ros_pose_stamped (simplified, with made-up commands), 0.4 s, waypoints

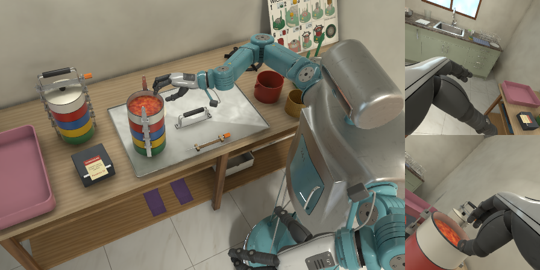R 568 -336 271, 67 -11 -73, 73 -8 68, 38, tips 15 20 124, 21 73 125, 4 73 125. L 436 317 546, 44 -72 -54, -82 -57 10, 96, tips 15 12 123, 21 -106 124, 4 -106 125. Base. Camera 596 560 1137, -12 -62 -77, -99 15 4
right_pose: {position: {x: 0.5682, y: -0.3361, z: 0.2705}, orientation: {x: 0.698, y: 0.615, z: 0.232, w: 0.285}}
right_gripper: {position: 0.0375}
right_thumb: {thumb_x: 0.0154, thumb_y: 0.0204, thumb_z: 0.1241}
right_index: {index_x: 0.0211, index_y: 0.0730, index_z: 0.1252}
right_middle: {middle_x: 0.0037, middle_y: 0.0728, middle_z: 0.1248}
left_pose: {position: {x: 0.4355, y: 0.3172, z: 0.5456}, orientation: {x: 0.788, y: -0.385, z: 0.404, w: 0.261}}
left_gripper: {position: 0.0960}
left_thumb: {thumb_x: 0.0151, thumb_y: 0.0119, thumb_z: 0.1231}
left_index: {index_x: 0.0212, index_y: -0.1056, index_z: 0.1243}
left_middle: {middle_x: 0.0041, middle_y: -0.1062, middle_z: 0.1253}
base: {forward: 0.0000, left: 0.0000, turn_left: 0.000}

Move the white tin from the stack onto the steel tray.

right_pose: {position: {x: 0.5616, y: -0.3326, z: 0.2621}, orientation: {x: 0.710, y: 0.603, z: 0.235, w: 0.278}}
right_gripper: {position: 0.0377}
right_thumb: {thumb_x: 0.0160, thumb_y: 0.0205, thumb_z: 0.1240}
right_index: {index_x: 0.0210, index_y: 0.0730, index_z: 0.1252}
right_middle: {middle_x: 0.0037, middle_y: 0.0727, middle_z: 0.1243}
left_pose: {position: {x: 0.4355, y: 0.3170, z: 0.5455}, orientation: {x: 0.788, y: -0.385, z: 0.404, w: 0.261}}
base: {forward: -0.0001, left: 0.0000, turn_left: 0.000}
